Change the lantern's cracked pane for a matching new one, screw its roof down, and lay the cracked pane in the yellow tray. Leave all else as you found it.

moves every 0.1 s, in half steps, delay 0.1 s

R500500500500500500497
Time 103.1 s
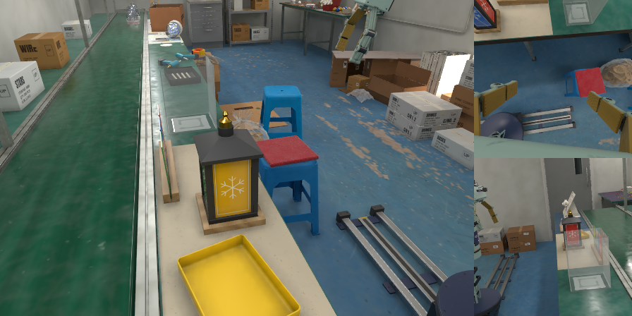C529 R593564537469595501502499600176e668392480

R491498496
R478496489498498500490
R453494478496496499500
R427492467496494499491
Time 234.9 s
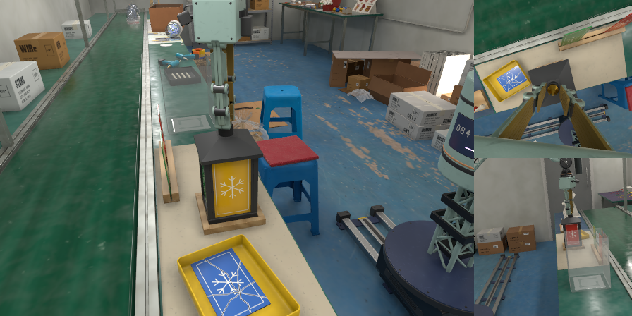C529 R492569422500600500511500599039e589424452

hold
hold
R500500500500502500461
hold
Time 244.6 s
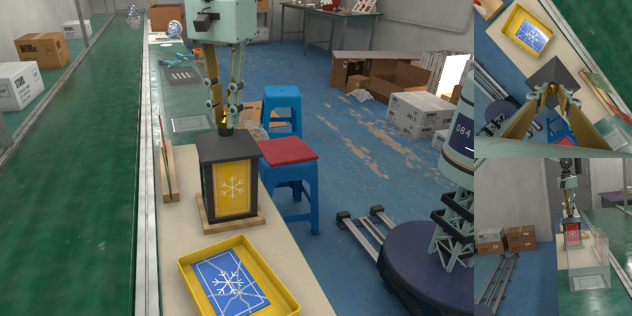C529 R492569422500600500420500561029e588424452

R500500500500544500500
R500500500500536500500
R500500500500528500500
R500500500500520500500
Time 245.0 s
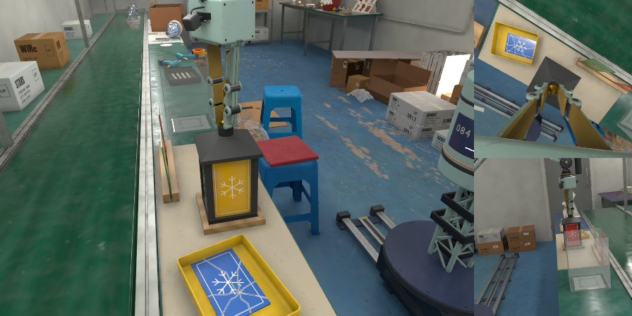C529 R492569422500600500443500582028e588424452

R500500500500512500500
hold
hold
hold
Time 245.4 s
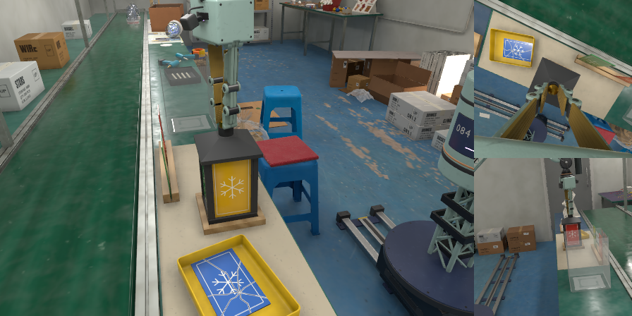C529 R492569422500600500450500587028e588424452

hold
R500500500500504500515
hold
hold
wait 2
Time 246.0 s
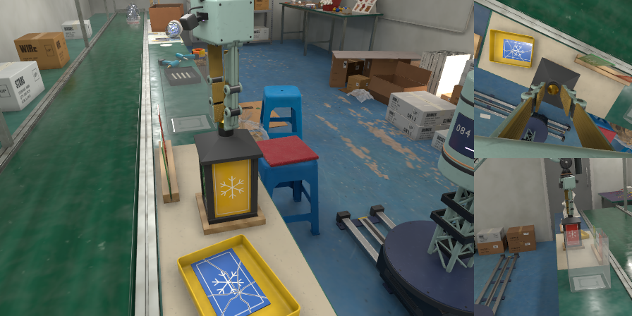C529 R492569422500600500451500587044e588424452

hold
R500492500
R500478500
R502452500500500502500
R506426501497500504500
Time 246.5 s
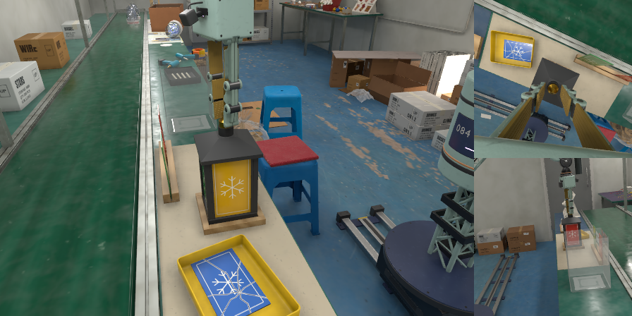C529 R492566422500600500452500588044e589423452

R516422503494498511505
R527440508488494520500
R539464510483492525509
R545474511480494529500
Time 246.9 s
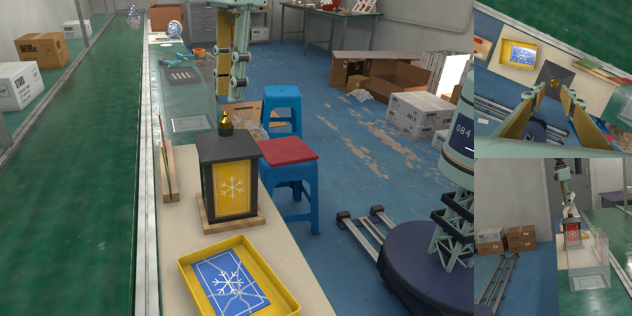C529 R496553423490599494449500586047e600411456

R545478509478494528504
R545480509478494528500
R538482512483494525500
R533486511486494520500
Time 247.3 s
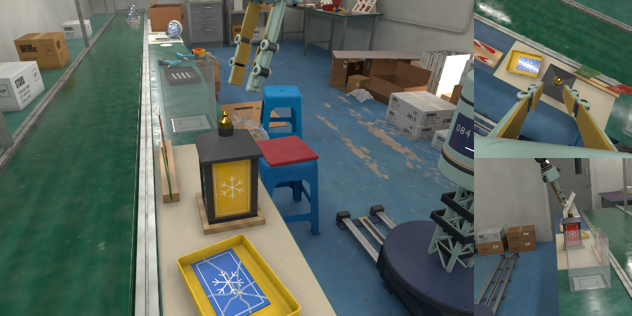C529 R505549425469593479445501584056e617396465

R525490507487496514504
R521492506489496512500
R519494506492496511500
R518494504492496509500
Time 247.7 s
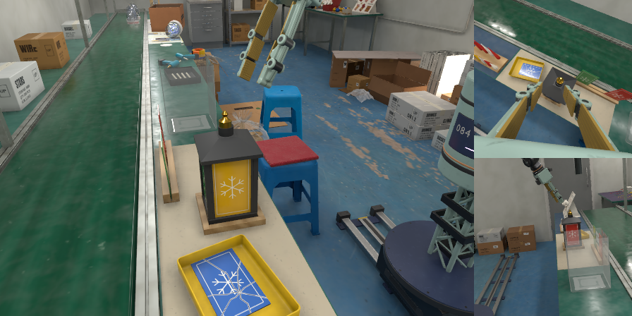C529 R510546426459586470443501582060e625390469

R515494505492498509503
R515496505492498509500
R515496505494496509500
R516496503494496509500
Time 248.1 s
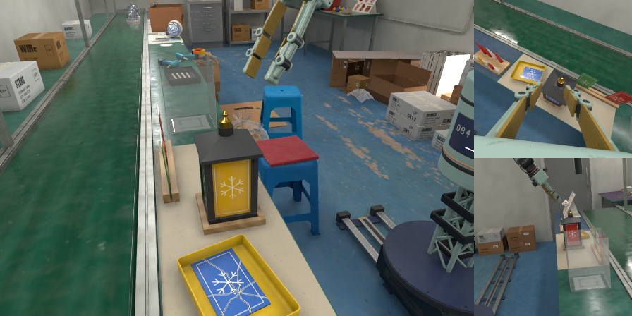C529 R514545427454581465441501581063e629387472

R518494502492496509503
R520494504492496511500
R522492504489496514500
R524490505489496516500
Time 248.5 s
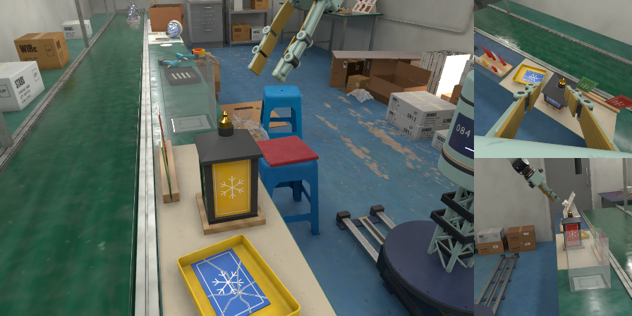C529 R518544428449576460439501579066e631386474

R523490507488496518504
R521492506489496514500
R515494505492498511500
hold
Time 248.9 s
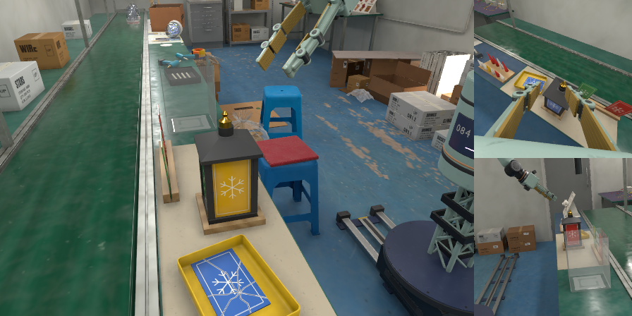C529 R522541429441566453438500578070e632385477

hold
R500502500500498500500
hold
hold
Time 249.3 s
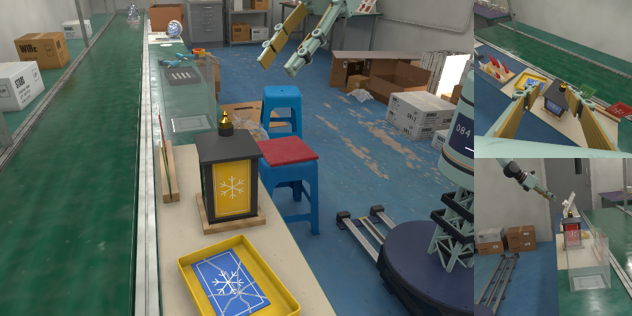C529 R522541429440564452437499578070e632385478

R500500498
hold
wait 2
R500500498
hold
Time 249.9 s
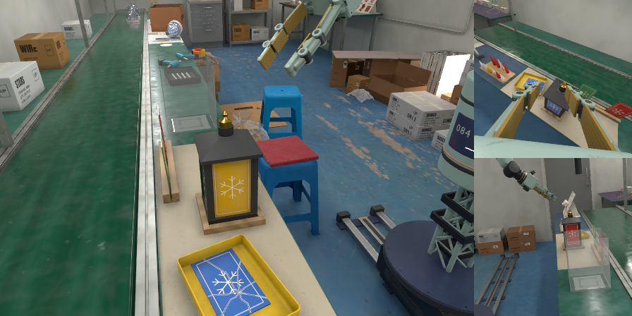C529 R523541429440564452437499578070e632385478

hold
hold
hold
hold
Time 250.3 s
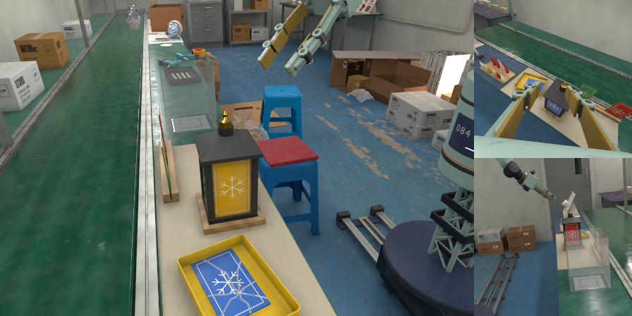C529 R523541429440564452437500578070e632385478

hold
hold
hold
hold
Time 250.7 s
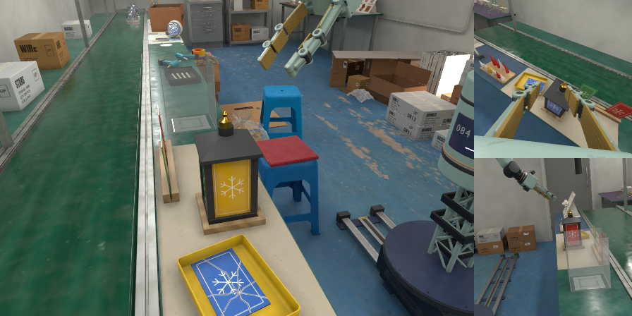C529 R523541429440564452437500578070e632385478

done
